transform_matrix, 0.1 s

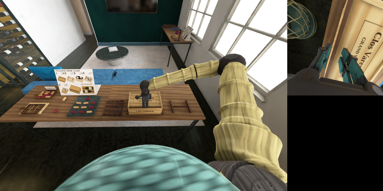R 649 -121 151, 2 0 -100, 99 -17 2, 34. Base. Head -10 47. Camera 129 -15 844, 67 -12 -73, -18 -98 0
matrix: 0.165 0.986 0.022 0.649 0.986 -0.165 -0.004 -0.121 0.000 0.023 -1.000 0.151; gripper: 0.034
base: 0.000 0.000 0.000
head: -0.176 0.821

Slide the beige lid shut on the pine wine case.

matrix: 0.166 0.986 0.022 0.635 0.986 -0.166 -0.003 -0.118 0.000 0.022 -1.000 0.192; gripper: 0.045
head: -0.178 0.822
